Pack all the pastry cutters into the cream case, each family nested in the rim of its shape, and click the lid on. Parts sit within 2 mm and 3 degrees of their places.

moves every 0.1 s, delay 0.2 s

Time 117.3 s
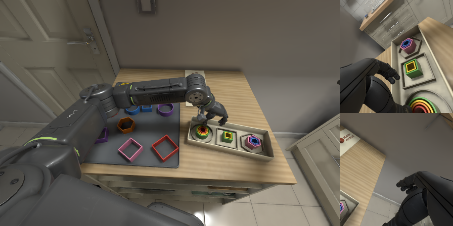C551 R601555309500600500531500595081t513490603i518589604m503590605r489590602l476588586e613509213 L537614334500600499403500476050t512492604i520430605m505429605r492466555l482467550e440579326 E518551

L433498532500459500500
L433499533501459501500
L433500533500459501500e457489485
L433500533500459501500e461480487
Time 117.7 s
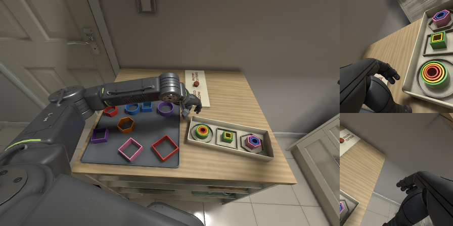C551 R602555309500600500531500595081t513490603i518589604m503590605r489590602l476588586e613509213 L515613345501600499424500435050t512492604i520430605m505429605r492466555l482467550e422578322 E518551

L432502533500459501500e465475488
L433503532501459501500e468474488
L434505532501460501500e473474489
L438507530500462501500e479477491
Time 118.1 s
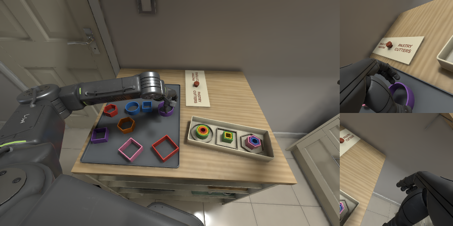C551 R602555309500600500531500595081t513490603i518589604m503590605r489590602l476588586e613509213 L494614356501600499461500408050t512492604i520430605m505429605r492466555l482467550e410571317 E518551

L446509526500467501500e486481494
L457512520500474501500e492488496
L471511514500482501500
L484507507
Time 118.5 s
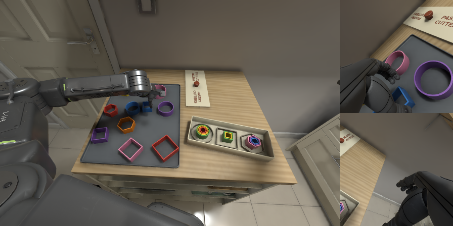C551 R602554309500600500531500595081t513490603i518589604m503590605r489590602l476588586e613509213 L476617365501600500499500400050t512492604i520430605m505429605r492466555l482467550e404564314 E518551

hold
hold
hold
hold
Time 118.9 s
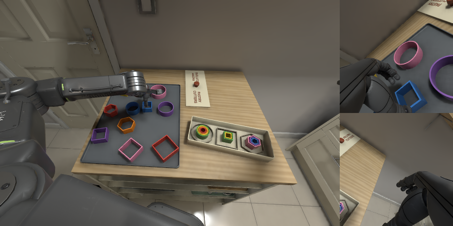C551 R602555309500600500531500595081t513490603i518589604m503590605r489590602l476588586e613509213 L472619367500600500508500400050t512492604i520430605m505429605r492466555l482467550e403564314 E518551

L499503499t500505500i500495500m500495500
L499506499
L498510499500501500500
L498512499
L499514499
L499515499
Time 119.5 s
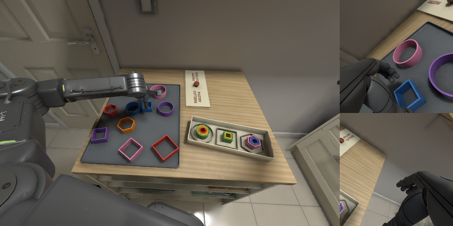C551 R602555309500600500531500595081t513490603i518589604m503590605r489590602l476588586e613509213 L471622367500600499507499400060t512497604i520425605m505425605r492466555l482467550e403565314 E518551

L500513499
L500510499
L500506499
L499503499
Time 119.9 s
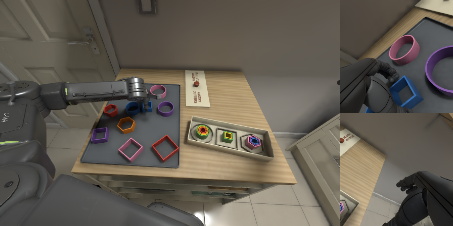C551 R602555309500600500531500595081t513490603i518589604m503590605r489590602l476588586e613509213 L471626367500600499507499400060t512497604i520425605m505425605r492466555l482467550e404567314 E518551

hold
hold
hold
Lt500496500i500503500m500503500
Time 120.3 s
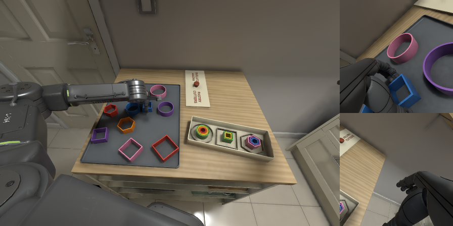C551 R602555309500600500531500595081t513490603i518589604m503590605r489590602l476588586e613509213 L471627367500600500507500400060t512497604i520425605m505425605r492466555l482467550e404567313 E518551

Lt500494500i500505500m500505500
Lt500494500m500505500
Lt500495500i500505500m500505500
Lt500495500i500505500m500505500
Lt500495500i500505500m500505500
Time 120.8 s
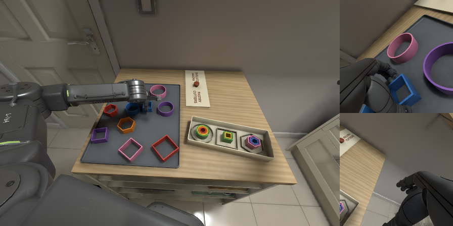C551 R602555309500600500531500595081t513490603i518589604m503590605r489590602l476588586e613509213 L471627367500600500507500400048t512491604i520430605m505430605r492466555l482467550e404567313 E518551

Lt501500500i500505500m500505500
Lt501497500i500501500m500501500
Lt501491499i500502499m500502499r500500499l500500499
Lt500484498i500504499m500504499r500500497l501500498
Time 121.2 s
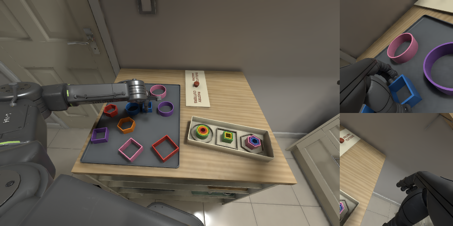C551 R602555309500600500531500595081t513490603i518589604m503590605r489590602l476588586e613509213 L471627367500600500507500400044t513490604i520434605m505434605r492466555l482467550e404567313 E518551

L500498499i500506499
L500487499t500486498i499508499m500508498l501500498
L502475498501502500500r500500498l500500498
L514465492501509500500r500500498l500500498
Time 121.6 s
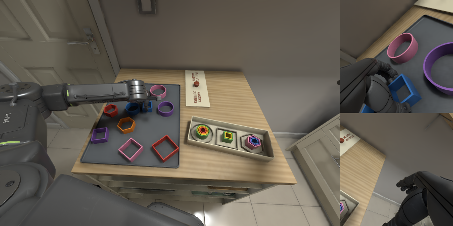C551 R602555309500600500531500595081t513490603i518589604m503590605r489590602l476588586e613509213 L471626367500600500507500400042t512487604i520433605m505433605r492466552l483467548e404567313 E518551

L530463485500518500500t501486498m500507499r500500498l500500498
L546470477500528500500e512489511
L558478471500535500500r500500498l500499498
L564487467500540500500
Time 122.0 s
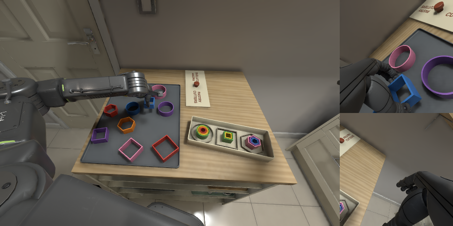C551 R602555309500600500531500595081t513490603i518589604m503590605r489590602l476588586e613509213 L479615363500600500490500400041t512488604i520434605m505433605r492466550l482467545e405564315 E518551

L567491465500542500500
L567494465500542500500r500499499l500499499
L567495465500542499500e536499519
L567497466499542499500e542497520
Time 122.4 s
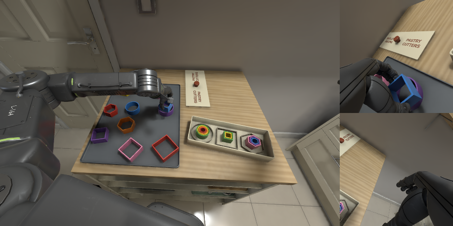C551 R602554309500600500531500595081t513490603i518589604m503590605r489590602l476588586e613509213 L503611352499600500443500418041t512488604i520434605m505434605r492466548l482466544e413563321 E518551

L568498466499542499500
L568499466500542499500r500499499l500499499
L568500465500542499500
L568502465500542499500
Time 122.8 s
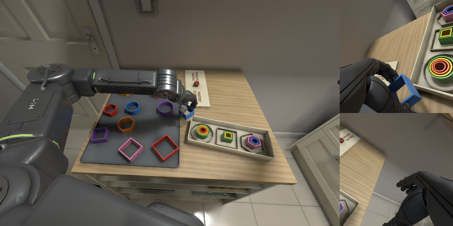C551 R602554309500600500531500595081t513490603i518589604m503590605r489590602l476588586e613509213 L522611342499600500414499448041t512488604i520434605m505434605r492465548l482465543e427562327 E518551

L567503465500542499500
L564505467500540499500
L559506470500537499500e562506500
L549508475500530499500
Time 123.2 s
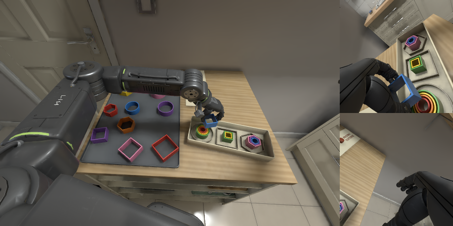C551 R602554309500600500531500595081t513490603i518589604m503590605r489590602l476588586e613509213 L544611331499600500400499493041t512488604i520434605m505434605r492465547l482465543e447563330 E518551

L537510480500523499500
L521508487500514499500
L509505494
L502501498
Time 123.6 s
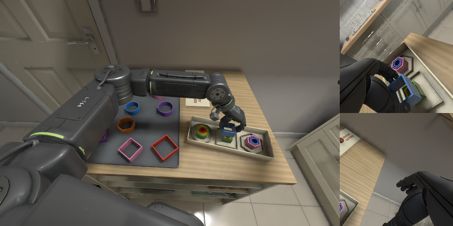C551 R602555309500600500531500595081t513490603i518589604m503590605r489590602l476588586e613509213 L558615324499600500403499523041t512488604i520434605m505434605r492465547l482465542e462566329 E518551

L500500499500500499500
hold
hold
L498502499
L498504499501499500500
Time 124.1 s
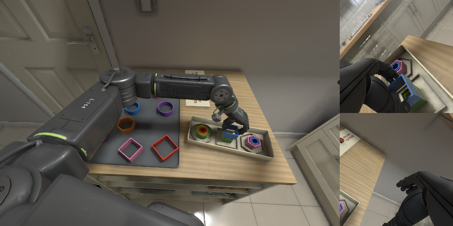C551 R602554309500600500531500595081t513490603i518589604m503590605r489590602l476588586e613509213 L559615324500600500403500524041t512488604i520434605m505434605r492465547l482465542e463567329 E518551

L498507499502499500500
L498508499
L498510499
L499511499
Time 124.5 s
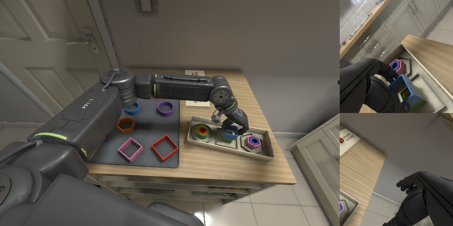C551 R601554309500600500531500595081t513490603i518589604m503590605r489590602l476588586e613509213 L559617324500600502403500524041t512488604i520434605m505434605r492465547l482465542e462567329 E518551

L499514499
L499515499
L499515499
L499514499
